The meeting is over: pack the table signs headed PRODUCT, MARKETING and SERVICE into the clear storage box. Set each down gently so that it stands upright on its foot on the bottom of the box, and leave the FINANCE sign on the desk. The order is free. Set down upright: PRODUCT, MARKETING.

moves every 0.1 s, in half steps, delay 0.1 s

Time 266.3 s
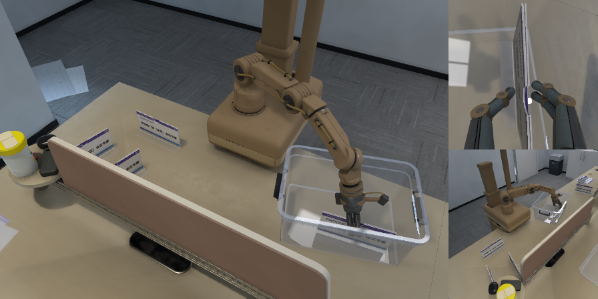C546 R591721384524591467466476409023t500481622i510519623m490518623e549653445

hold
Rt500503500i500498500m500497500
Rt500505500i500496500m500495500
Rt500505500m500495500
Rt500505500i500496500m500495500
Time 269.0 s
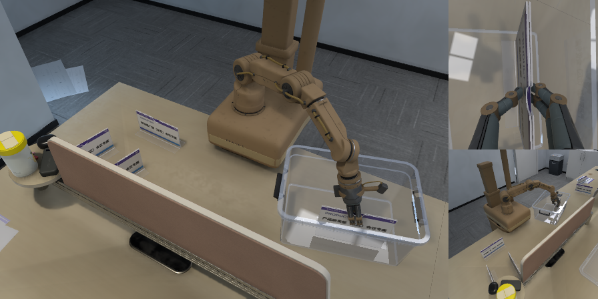C546 R591715388529592472477478405000t500495621i510508622m490506623e547644446

hold
hold
R497508500
R497516500
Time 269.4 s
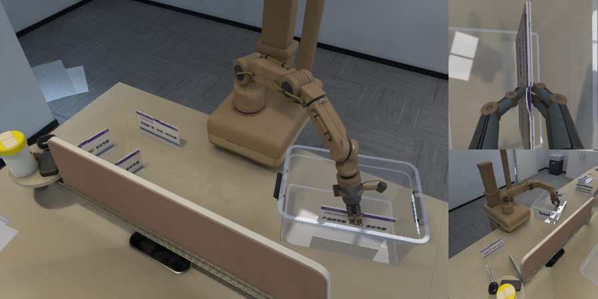C546 R590715388529592472478478405000t500495621i510508622m490506623e547644446

R497518500
R499518501
R499514501
R497510500
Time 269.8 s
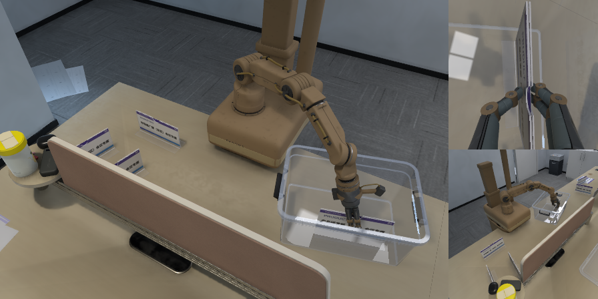C546 R590719388529592472478478405000t500495621i510508622m490506623e547646446

R496508502
R496506502
hold
R499500501
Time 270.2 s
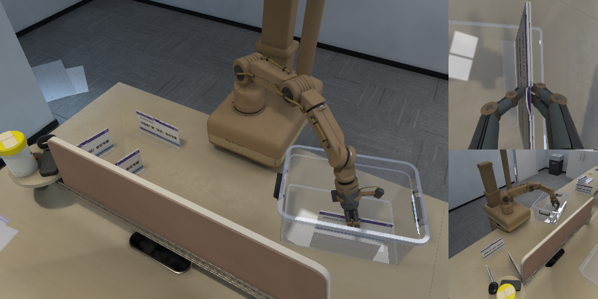C546 R590721388529592472478478405000t500495621i510508622m490506623e547647445

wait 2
Rt500522486i500481490m500479488
Rt500508496i500493497m500492497
Rt500499500i500501500m500501500
Rt500499500
Rt500499500i500502500m500502500
R497500500t500499500i500502500m500502500
Rt500494500i500506500m500507500
